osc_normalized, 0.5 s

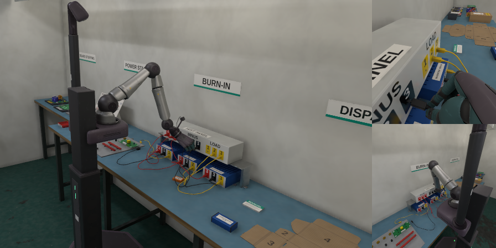R 534 -241 167, 58 1 -82, 1 -100 -1, 0, tips 14 40 125, 16 54 126, 6 44 71, -10 40 63, -21 39 57. Base. Camera -726 -1517 887, 65 70 -29, 74 -67 5

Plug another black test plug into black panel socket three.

[0.087, 0.019, 0.018, 0.000, 0.000, 0.000, 1.00, 0.000, 0.007, -0.003, 0.000, -0.008, -0.006, 0.000, 0.001, -0.027, 0.001, 0.003, -0.027, -0.002, 0.000, -0.014, -0.002, 0.000, -0.001]
